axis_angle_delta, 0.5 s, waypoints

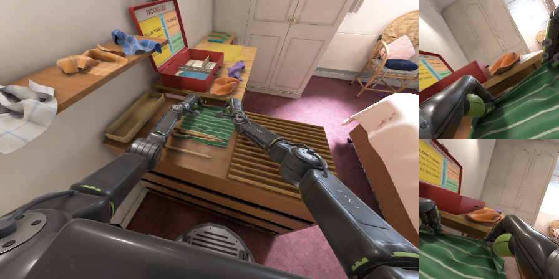R 753 59 741, 58 41 -70, 79 -8 61, 0, tips 14 42 125, 21 51 126, 4 49 126, -12 47 122, -27 49 109. L 784 220 713, 59 -26 -76, -77 8 -63, 0, tips 14 -41 125, 22 -51 126, 4 -50 125, -13 -48 122, -28 -50 109. Base. Head 12 50. Camera 99 17 1234, 63 13 -77, 21 -98 0

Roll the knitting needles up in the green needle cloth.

right position: 0.0 0.0 0.0; rotation: 0.24 0.96 0.13 0.1; thumb: 0.3 1.9 -0.8; index: 0.0 -1.1 -0.5; middle: 0.1 -0.6 -0.3; ring: 0.0 0.0 0.0; little: 0.0 0.0 0.0
left position: 0.2 0.1 0.2; rotation: 0.63 0.27 0.73 0.1; gripper: 1.6; thumb: 0.1 0.9 -0.1; index: -0.1 -1.3 -0.1; middle: 0.0 -1.2 0.0; ring: 0.0 -1.5 0.0; little: 0.1 -1.5 0.0
base: 0.0 0.0 0.0
head: -0.1 0.0
